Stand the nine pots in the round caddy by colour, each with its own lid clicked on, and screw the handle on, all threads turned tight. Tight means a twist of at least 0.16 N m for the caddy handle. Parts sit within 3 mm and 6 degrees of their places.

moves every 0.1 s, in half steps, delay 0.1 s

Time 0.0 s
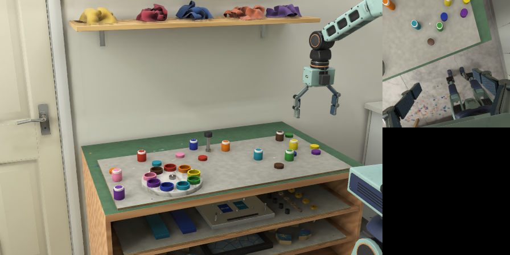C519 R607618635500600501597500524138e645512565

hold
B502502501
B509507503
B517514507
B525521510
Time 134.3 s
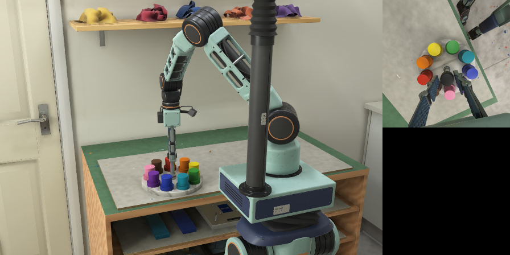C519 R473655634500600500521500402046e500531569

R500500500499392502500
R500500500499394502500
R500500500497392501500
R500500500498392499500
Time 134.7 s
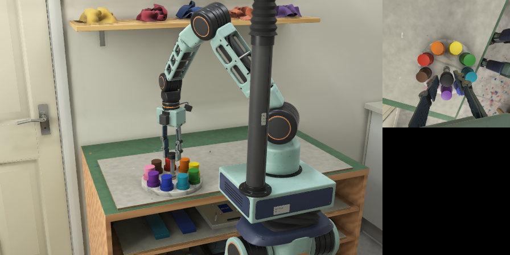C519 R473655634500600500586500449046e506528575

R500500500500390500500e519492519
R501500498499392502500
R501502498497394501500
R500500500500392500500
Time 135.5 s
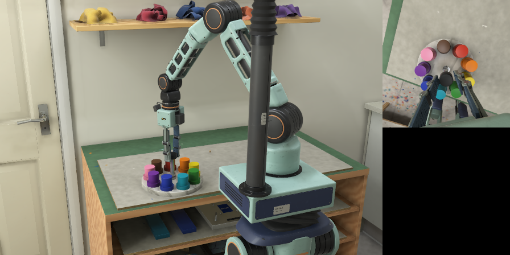C519 R473655634500600500544500590046e516525586

R498500499500392500500
R498500499500392500500
R502500501499408502487
R502500501500484500500
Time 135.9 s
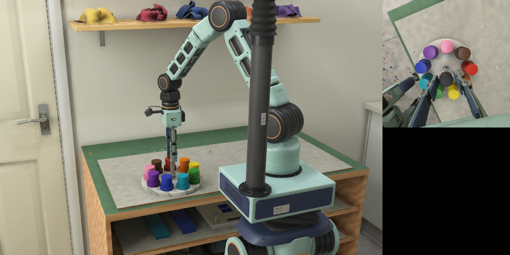C519 R473655634500600500459500591045e521525591

R501500498500566500500
R498500499500602500500
R497500501500612500500
R496500502501612498500
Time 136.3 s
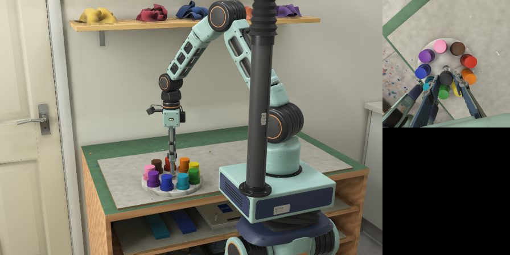C519 R473655634500600500510500600036e519525589

R496500502503610499495
R496500502503612499500
R498500503503612499500e473504471
R497500505503610499500
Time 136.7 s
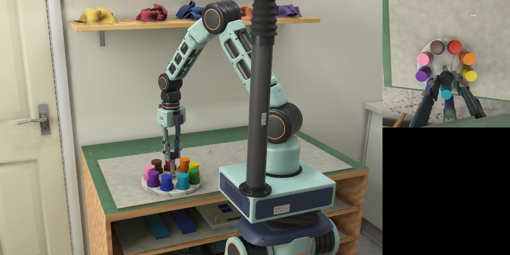C519 R473655633500600499580501560036e514526584

R499500506503610499500
R499500506504612498500
R499500506504610498500
R501500506503612499500
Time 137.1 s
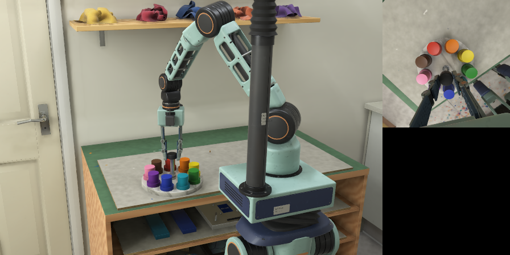C519 R473655633500600499598500483036e509527579

R501500506503612499500
R501500506501612498500e468516468
R501500506501612498500
R502500504502612497500
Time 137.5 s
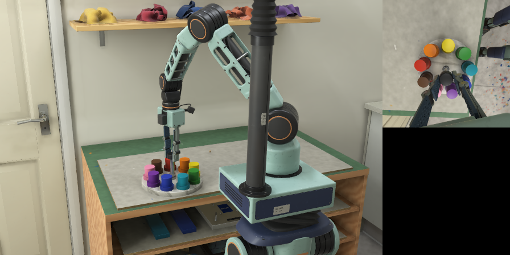C519 R473655633499600499554500416036e504529574

R504498505502610497500
R504498505503610499500
R502498504503610499500
R502498504501612498500
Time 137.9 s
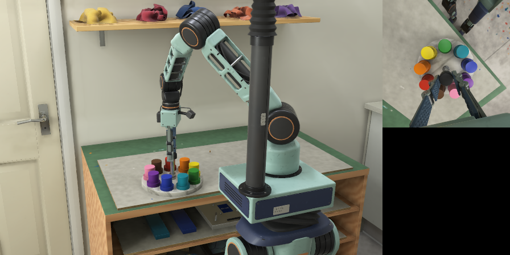C519 R473655633499600499475499403036e498533568

R503498502501610498500
R503498502504610498500
R502498501502604497500
R502498501501566498500e476522478
